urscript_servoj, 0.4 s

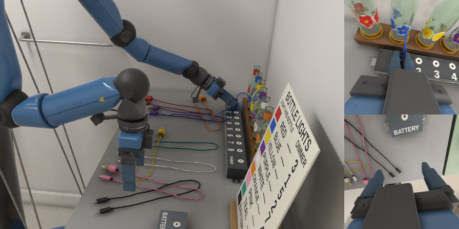R joints 6 0 114 0 -113 -6, 418 -252 158, 0 1 -100, 0 -100 -1, 94. L joints 29 29 37 59 -27 -74, 683 450 62, 82 1 -57, 1 -100 0, 13. Torso joints 767. Base. Camera 581 -996 675, -9 90 -43, 99 12 3
servoj([0.1061, -0.0042, 1.9842, 0.0041, -1.9787, -0.1054]) # right
rq_move(0) # right
servoj([0.5050, 0.5044, 0.6452, 1.0363, -0.4684, -1.2879]) # left
rq_move(220) # left
set_torso([0.767])
set_base([0.000, 0.000, 0.0000])

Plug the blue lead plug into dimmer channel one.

servoj([0.1064, -0.0053, 1.9888, 0.0042, -1.9816, -0.1055]) # right
servoj([0.5067, 0.4816, 0.6975, 0.9944, -0.4826, -1.2424]) # left
rq_move(255) # left
set_base([0.000, 0.000, 0.0001])
